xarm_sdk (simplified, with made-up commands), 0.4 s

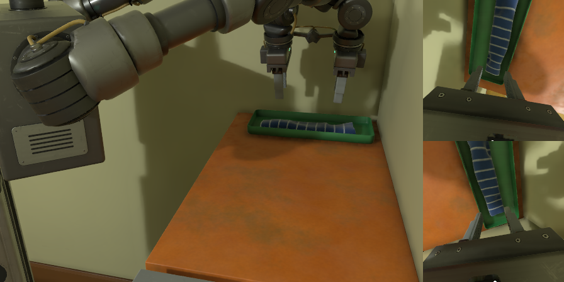R 721 -121 981, 10 21 -97, 62 75 23, 48. L 611 -29 982, 19 14 -97, -62 -75 -23, 47. Base. Camera 37 -896 1283, 37 84 -40, 91 -41 -2
right.set_servo_cartesian([721.1, -120.8, 981.4, 166.8, -3.0, 141.3])
right.set_gripper_position(368)
left.set_servo_cartesian([611.4, -29.5, 982.0, -166.9, -3.0, -40.4])
left.set_gripper_position(367)
base.move(0.0, 0.0, 0.0)

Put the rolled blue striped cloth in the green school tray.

right.set_servo_cartesian([719.4, -123.9, 997.7, 167.0, -3.1, 141.4])
left.set_servo_cartesian([608.9, -31.5, 999.0, -166.9, -2.8, -40.4])
